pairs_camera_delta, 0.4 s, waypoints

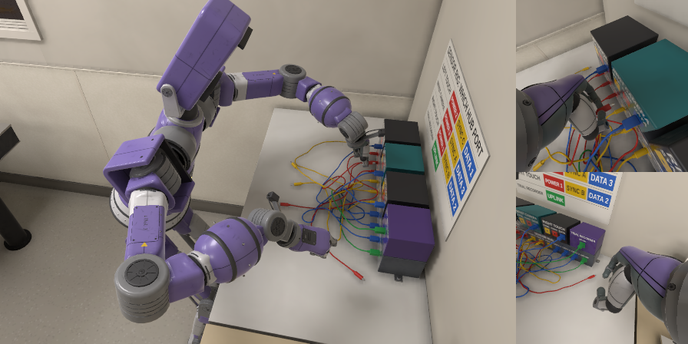R 148 194 1018, 12 45 89, 99 5 -16, 12, tips 17 28 107, 17 66 108, 7 43 74, -10 40 66. L 376 -23 1350, 25 87 43, -24 48 -84, 0, tips 18 -37 105, 19 -56 108, 7 -45 63, -10 -42 56. Base. Camera 1041, -3 -72 -69

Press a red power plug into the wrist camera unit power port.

R: position x=+0 y=+0 z=+0 grip=+1 thumb thumb_x=+0 thumb_y=+0 thumb_z=+0 index index_x=+0 index_y=+0 index_z=+0 middle middle_x=+0 middle_y=+0 middle_z=+0 ring ring_x=+0 ring_y=+0 ring_z=+0 | L: position x=+7 y=+3 z=+2 rotation rx=-0.2 ry=-1.0 rz=-1.5 thumb thumb_x=+3 thumb_y=-21 thumb_z=-14 index index_x=+5 index_y=+21 index_z=-16 middle middle_x=+0 middle_y=+0 middle_z=+0 ring ring_x=+0 ring_y=+1 ring_z=+0 | base forward=+0 left=+0 turn_left=+0.0
